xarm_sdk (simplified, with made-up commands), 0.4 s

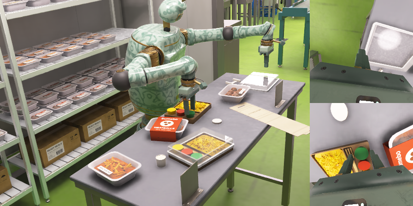R 365 -404 57, 0 0 -100, -16 -99 0, 50. L 624 257 75, 0 0 -100, -19 -98 0, 0. Base. Camera 840 -1814 721, -39 84 -38, 92 38 -9
right.set_servo_cartesian([364.9, -404.0, 57.3, 180.0, 0.2, -9.5])
right.set_gripper_position(386)
left.set_servo_cartesian([623.8, 256.5, 74.6, -180.0, -0.2, -11.2])
left.set_gripper_position(0)
base.move(0.0, 0.0, 0.0)

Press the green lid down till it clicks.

right.set_servo_cartesian([365.4, -404.1, 62.8, 180.0, 0.1, -9.4])
base.move(0.0, -0.1, 0.0)
